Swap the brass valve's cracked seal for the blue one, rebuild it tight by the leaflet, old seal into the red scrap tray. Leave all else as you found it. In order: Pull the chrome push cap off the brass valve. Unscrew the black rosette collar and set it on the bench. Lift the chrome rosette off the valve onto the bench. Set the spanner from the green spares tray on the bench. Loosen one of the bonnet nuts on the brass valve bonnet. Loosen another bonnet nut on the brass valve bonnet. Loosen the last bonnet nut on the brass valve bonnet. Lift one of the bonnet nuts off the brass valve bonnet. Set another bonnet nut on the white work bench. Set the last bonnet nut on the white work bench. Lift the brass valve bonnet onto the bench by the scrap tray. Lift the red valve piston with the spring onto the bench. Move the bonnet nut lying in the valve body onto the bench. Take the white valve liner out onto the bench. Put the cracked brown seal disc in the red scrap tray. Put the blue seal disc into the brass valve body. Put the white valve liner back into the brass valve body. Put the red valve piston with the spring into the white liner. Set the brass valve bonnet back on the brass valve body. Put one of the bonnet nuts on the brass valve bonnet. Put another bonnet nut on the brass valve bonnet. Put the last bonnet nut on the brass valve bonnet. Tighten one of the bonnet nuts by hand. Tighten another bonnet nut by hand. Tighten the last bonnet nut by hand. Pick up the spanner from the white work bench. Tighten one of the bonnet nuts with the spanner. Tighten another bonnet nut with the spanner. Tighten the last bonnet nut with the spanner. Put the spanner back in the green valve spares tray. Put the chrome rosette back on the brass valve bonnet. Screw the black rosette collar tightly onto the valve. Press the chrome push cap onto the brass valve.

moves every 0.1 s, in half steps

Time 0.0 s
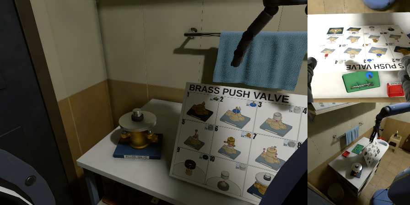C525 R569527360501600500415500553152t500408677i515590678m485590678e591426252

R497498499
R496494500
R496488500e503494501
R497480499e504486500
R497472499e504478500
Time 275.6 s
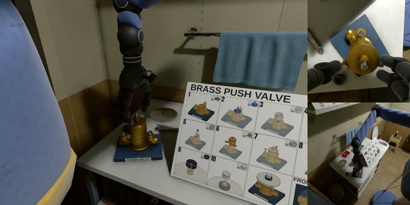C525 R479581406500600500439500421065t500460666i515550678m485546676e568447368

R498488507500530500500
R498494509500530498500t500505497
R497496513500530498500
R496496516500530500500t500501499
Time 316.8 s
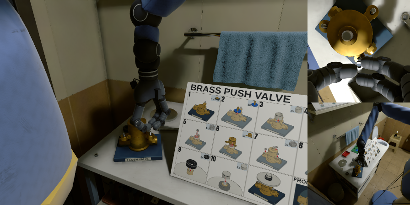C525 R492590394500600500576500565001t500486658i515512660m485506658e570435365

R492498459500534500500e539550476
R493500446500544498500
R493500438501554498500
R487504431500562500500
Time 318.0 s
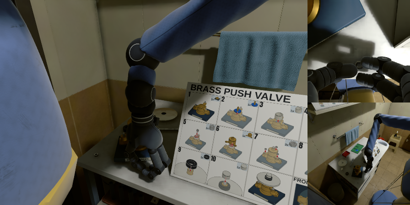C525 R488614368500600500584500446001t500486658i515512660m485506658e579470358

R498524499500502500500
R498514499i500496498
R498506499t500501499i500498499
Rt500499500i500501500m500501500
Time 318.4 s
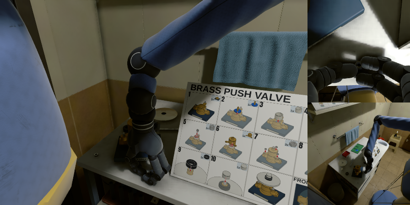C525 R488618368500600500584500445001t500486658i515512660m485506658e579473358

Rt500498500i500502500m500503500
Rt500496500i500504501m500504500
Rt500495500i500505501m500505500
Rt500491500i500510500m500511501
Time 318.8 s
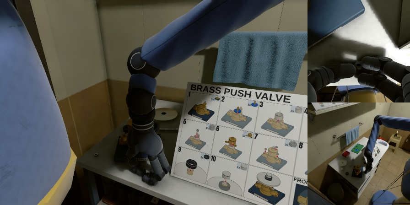C525 R488618368500600500584500446007t500483658i515514660m485510658e579473358

Rt500491501i500510501m500510502
Rt500492502i500509501
Rt500495501i500506501m500504501
hold
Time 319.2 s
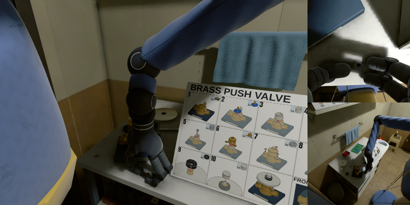C525 R488618368500600500584500446025t500474658i515524660m485520660e579473358

hold
Rt500502501i500499501
Rt500504500i500499500m500499500
Rt500506499i500497499m500498499
R498498499t500506498m500497499
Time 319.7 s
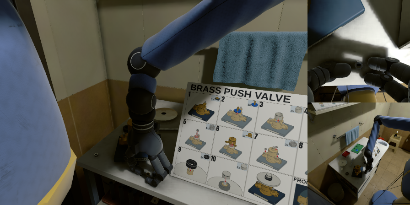C525 R488618368500600500584500446023t500477658i515524660m485520660e579473358

R498488499
R498474499i500498499e504480501
R498464499t500498502i500499501m500503501e505468503
R498462499t500497502e506474499
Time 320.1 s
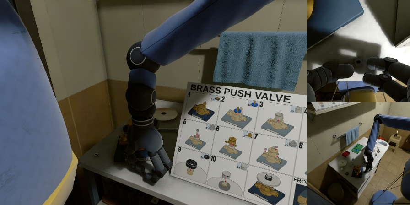C525 R488613368500600500584500446017t500480657i515521659m485518659e579470358

R498474500e507484496
hold
hold
hold
hold
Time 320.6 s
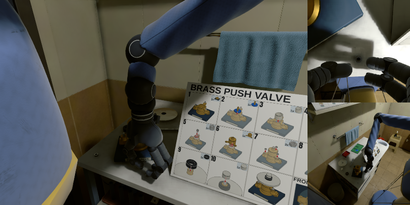C525 R488610368500600500584500446021t500478659i515521660m485521660e580467358

hold
Rt500493507i500508508m500508508
Rt500472518i500529518m500529518
Rt500452520i500547519m500547519
Rt500442510i500553510m500553510
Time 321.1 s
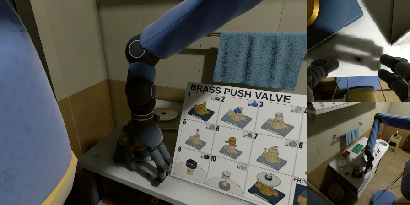C525 R488610368500600500584500446095t500440680i515558680m485558680e580467358

Rt500459500m500536501
Rm500518498
Rt500494498i500511498m500511498
Rt500497499i500507498
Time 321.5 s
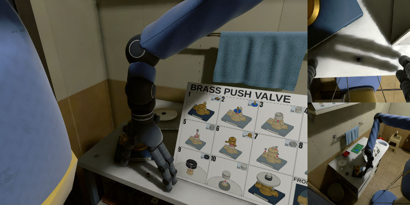C525 R488610368500600500584500446152t500410677i515588679m485588679e580467358

hold
R498494500500502500500t500506499i500494499m500493499
R497482503500506500500t500512500i500489500m500488500
R495470505500510500500t500512500i500489500
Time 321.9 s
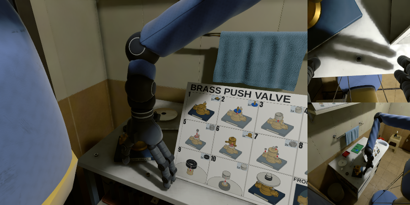C525 R488608368500600500582500443140t500418677i515581679m485580679e580467358

R496462507500514500500t500510500i500489500m500490500
R494456510500516500500t500507500i500489500m500490500
R494452510500518498500t500506499i500490499m500490499
R495450512500518498500t500505499i500489499m500490499
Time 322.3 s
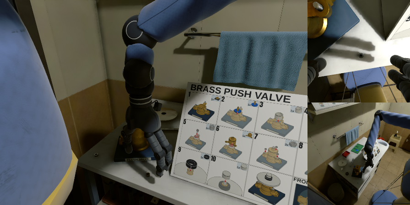C525 R487599370500600500574500433118t500428677i515567678m485568678e581461358

R495448512500518500500t500506500i500489500m500489500
R496450509500518500500t500507500i500487500m500488500e507462496
R495450512500518500500t500508500i500489500m500488500
R492450510500518498500t500509500i500495500m500495500
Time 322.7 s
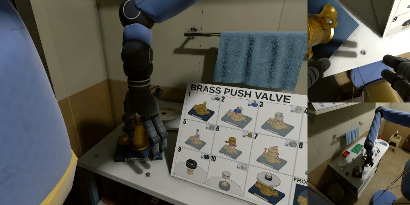C525 R487588373500600500564501423095t500436676i515553678m485554678e581453358

R494450510500518498500t500509500i500497500m500496500
R495450512500518500500t500509500
R495452512500518500500t500498500i500497500m500497500
R496450509498518499500t500498500i500499500m500499500
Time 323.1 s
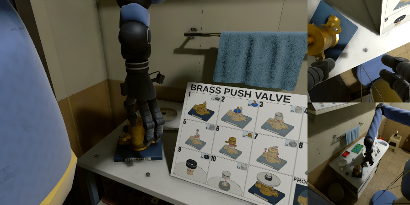C525 R486577375500600500553500415087t500442677i515551678m485552678e582446358

R494448510498518499500t500501500
R491446515500520500500t500506500i500498500m500498500e499458496
R491448521500522500500i500501500m500499500e499464496
R491454529500524500500t500502500i500498500m500498500e496470499
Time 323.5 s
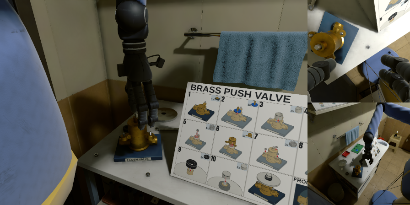C525 R485566379500600500539500408082t500446677i515551678m485551678e581437358

R488472542500524500500t500501500i500501500m500501500e493486504
R484488553500522500500
R483500558500524498500m500501500
R482506560500524498500
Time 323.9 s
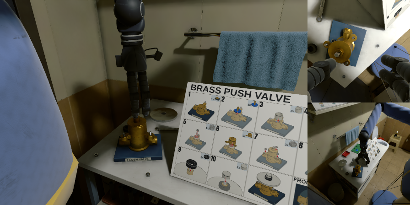C525 R482564391500600500521500402082t500447677i515551678m485551678e577436361

R482518554500522500500
R486524545502520500500
R490522533502516500500
R492518527502512500500
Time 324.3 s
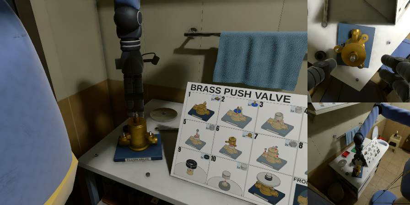C525 R480569401500600499507499400082t500447677i515551678m485551678e572440365

R493514520502510500500
R491510515502508500500
R494502508
hold
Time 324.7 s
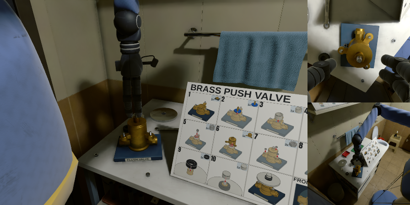C525 R479571404500600500502500400082t500447677i515551678m485551678e571443366

hold
hold
R498514499e502510500
R500532498e499520502
R500546498e500534502
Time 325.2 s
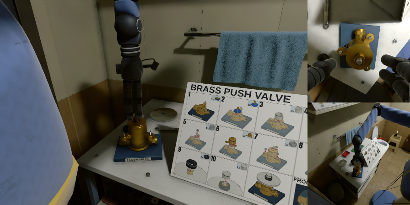C525 R479575403500600500503500400082t500447677i515551678m485551678e570445367

R500552500
R497552497
R498538499
R498528499
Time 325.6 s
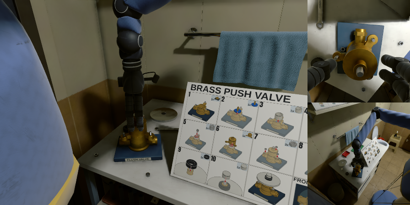C525 R479586404500600500503500400082t500447677i515551678m485551678e569452368

R498516499
R498506499
hold
hold
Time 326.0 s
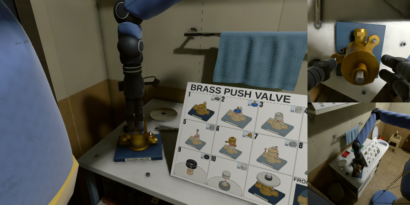C525 R479588404500600500503500400082t500447677i515551678m485551678e569454368

Rt500504500i500496500m500496500
Rt500512500i500488500m500488500
Rt500512500i500488500m500488500
Rt500512500i500488500m500488500
Rt500501500i500499500m500499500
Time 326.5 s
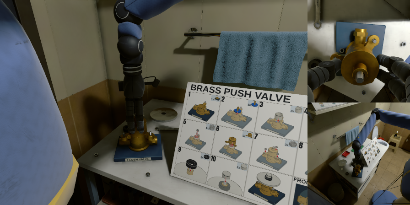C525 R479588404500600500503500400061t500458677i515541678m485541678e569454368

Rt500509498i500493499m500493499
Rt500519495i500486497m500486497
Rt500524494i500482496m500481496
Ri500482496
Rt500525493i500479495m500479495
R498496499
R498494499i500479496
R498492499i500480496
R498490499
R498484499
R498472499e502480500
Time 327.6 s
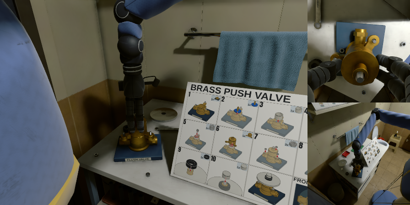C525 R480588404500600500503500400058t500460676i515540678m485540678e569454368

R496460499e506472499
R496440499e507464494
R498430499
R498424500
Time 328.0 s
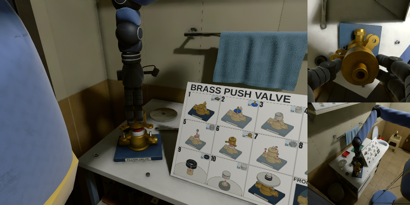C525 R479577404500600500503500400058t500460676i515540678m485540678e570446367

R496428501
R496444501e501466496
R496462499e500476498
R498478499e500488498
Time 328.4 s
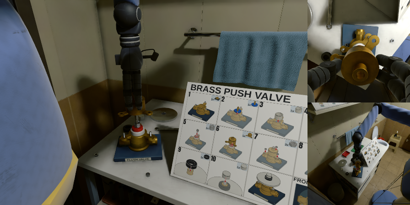C525 R479566404500600500503500400058t500460676i515540678m485540678e571439366

R498488499e501498498
Re503502497
hold
hold
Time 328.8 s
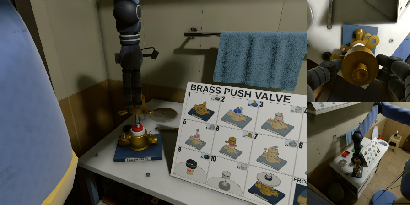C525 R480565404500600500503500400058t500460676i515540678m485540678e571438365

R511492510500496500500
R527492526500492500500
R545494542500488500500e519492485
R558494554500484500500e520488483
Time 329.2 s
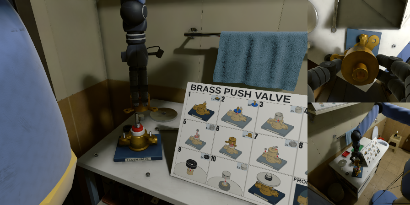C525 R485565409500600500508500400058t500460676i515540678m485540678e574437364

R566492558500482500500e520494483
R563492557500482500500e520492483
R566492560502482500500e515490486
R572492560502480500500e515490486
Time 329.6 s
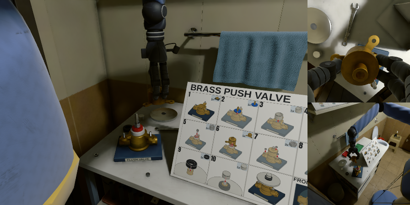C525 R500566422500600499522499403058t500460676i515540678m485540678e577435360

R585490553502478500500e522490480
R600492539502476500500e527490475
R611494522502476500500e538490464
R614494513502476500500e540492461
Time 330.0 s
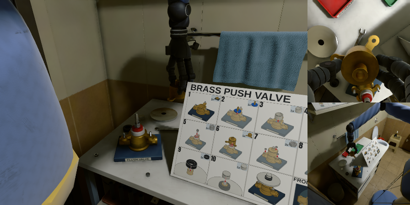C525 R522566432500600499539500408058t500460676i515540678m485540678e584432354

R605504507502476500500e533498467
R588522507502476500500e522512480
R564554511501476498500e508534498
R542584512500476498500e495552514
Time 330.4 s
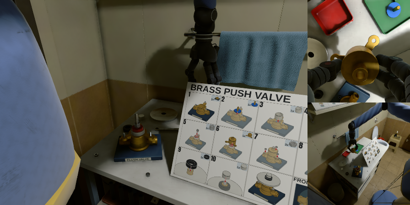C525 R542573434500600500556500417058t500460676i515540678m485540678e589435349

R528596512500478500500e488560519
R521592509502480500500
R516572504502484500500
R509548504502488500500
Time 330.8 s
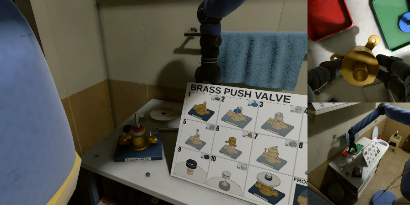C525 R548593436499600499568500427058t500460676i515540678m485540678e587446353

R504536501501492498500
R502532501501494498500
R500532500502496500500
R500530500502498500500
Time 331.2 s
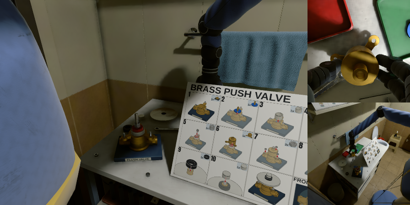C525 R550603437500600500572500430058t500460676i515540678m485540678e585452355

R498522499
R496516499t500519496i500485497m500484497
R498504499t500506499i500495499m500495499
Rt500499500i500501500m500501500
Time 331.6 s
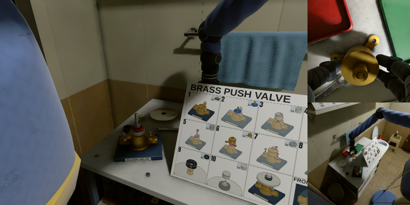C525 R550607437500600500572500431059t500459676i515540678m485540678e584455355

Rt500498500i500502500m500502500
Rt500497500i500503500m500503500
Rt500497500i500504500m500504500
Rt500490500i500510500m500510500
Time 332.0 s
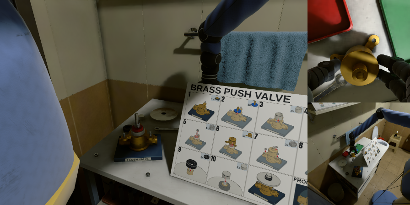C525 R550607437500600500572500431065t500455676i515543678m485544678e584455355

Ri500508500m500508500
Rt500494500
hold
hold
hold
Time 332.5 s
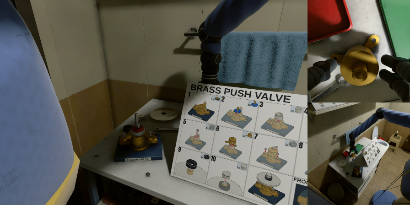C525 R550607437500600500572500430081t500447676i515551678m485551678e584456355

R498484500
R498466499e500480500
R498444499e503464497
R493430498t500504500i500496500m500496500
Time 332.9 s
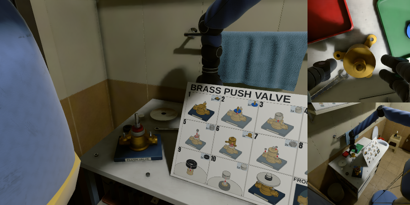C525 R550599437500600500572500430081t500447676i515551678m485551678e585450354

R479430491t500512500i500488500m500488500
R463438482t500512500i500488500m500488500
R453444477498500499500t500512500i500488500m500488500
R446444474t500512500i500488500m500488500
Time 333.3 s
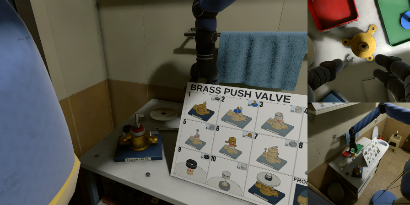C525 R542586433501600500572500431054t500461677i515538678m485538678e587441352

R444440475t500512500i500488500m500488500
R444442475498500499500t500512500i500488500m500488500
R441448477t500511500i500489500m500489500
R436456483498500499500t500506498i500496499m500496499
